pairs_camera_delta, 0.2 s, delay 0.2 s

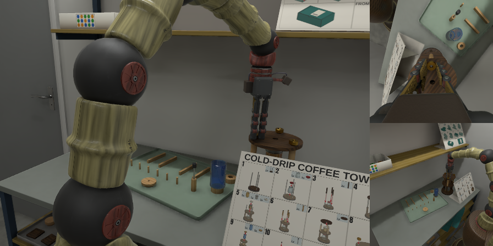R 229 26 940, -1 96 29, -4 -29 96, 26. Base. Camera 1397, 2 -96 -28

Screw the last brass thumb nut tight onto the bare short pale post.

position x=-1 y=+0 z=+2 rotation rx=-0.7 ry=+47.2 rz=+14.9 grip=-26 | base forward=+0 left=+0 turn_left=+0.0
